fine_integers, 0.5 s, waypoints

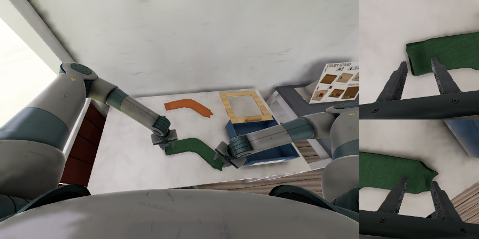R 309 -235 45, 3 3 -100, -69 -72 -4, 52. L 397 73 46, 1 -4 -100, 21 -98 4, 52. Base. Head 0 56. Camera 124 -1 757, 56 0 -83, 0 -100 0
30858,-23508,4533,-28740,11632,-203,5212,39657,7272,4567,30837,3348,106,5231,0,0,0,12,9781

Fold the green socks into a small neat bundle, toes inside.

31788,-22797,5307,-28752,11625,-194,5005,39712,7735,5354,30836,3352,111,4731,-8,-5,0,15,9774
